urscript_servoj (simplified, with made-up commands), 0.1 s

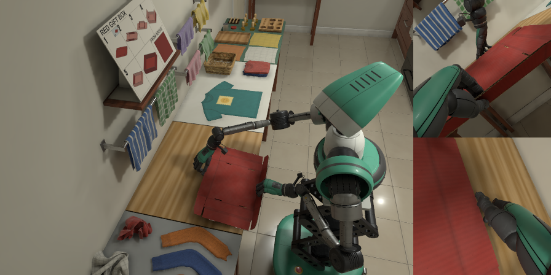R joints 67 11 -57 50 57 -61 -13, 647 -52 14, -11 -10 -99, 74 65 -15, 0, tips 64 96 80, 23 80 105, 4 84 111, -13 78 106, -32 69 92. L joints -11 35 -50 134 -52 -55 65, 347 45 21, 52 -8 -85, -84 15 -53, 0, tips 13 -42 124, 16 -54 125, 4 -54 126, -12 -51 121, -27 -49 109. Torso joints 254. Base. Camera 289 1028 1303, 23 -70 -68, -96 -26 -6
right: servoj([1.1755, 0.1983, -0.9987, 0.8651, 1.0028, -1.0727, -0.2247])
right: rq_move(255)
right: set_thumb([0.064, 0.096, 0.080])
right: set_index([0.023, 0.080, 0.105])
right: set_middle([0.004, 0.084, 0.111])
right: set_ring([-0.013, 0.078, 0.106])
right: set_little([-0.032, 0.069, 0.092])
left: servoj([-0.1917, 0.6099, -0.8668, 2.3423, -0.8989, -0.9628, 1.1375])
left: rq_move(255)
left: set_thumb([0.013, -0.042, 0.124])
left: set_index([0.016, -0.054, 0.125])
left: set_middle([0.004, -0.054, 0.126])
left: set_ring([-0.012, -0.051, 0.121])
left: set_little([-0.027, -0.049, 0.109])
set_torso([0.254])
set_base([0.000, 0.000, 0.0000])

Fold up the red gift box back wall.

right: servoj([1.1755, 0.1981, -0.9988, 0.8650, 1.0020, -1.0725, -0.2225])
right: set_thumb([0.065, 0.096, 0.079])
right: set_index([0.023, 0.081, 0.105])
left: servoj([-0.1913, 0.6087, -0.8656, 2.3405, -0.8983, -0.9635, 1.1394])
left: set_thumb([0.013, -0.068, 0.113])
left: set_index([0.019, -0.035, 0.116])
left: set_middle([0.004, -0.048, 0.123])
left: set_ring([-0.011, -0.044, 0.118])
left: set_little([-0.027, -0.050, 0.109])
